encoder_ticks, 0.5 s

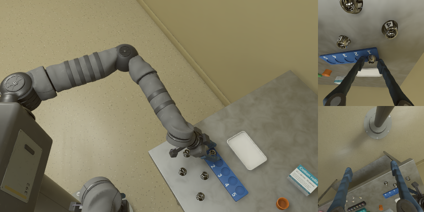R joints 102 38 -85 122 -114 117 -146, 400 -115 215, 0 0 -100, -21 98 0, 124. L joints 86 33 -101 89 -146 80 -124, 688 187 30, 49 11 -87, -21 98 0, 42. Camera 610 -281 1168, -11 51 -86, 99 7 -9
3213,2480,1081,3433,747,3383,382,124,3024,2421,895,3058,382,2959,632,42

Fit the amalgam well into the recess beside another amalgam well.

3213,2480,1081,3433,747,3382,382,124,3028,2422,895,3059,384,2962,629,13
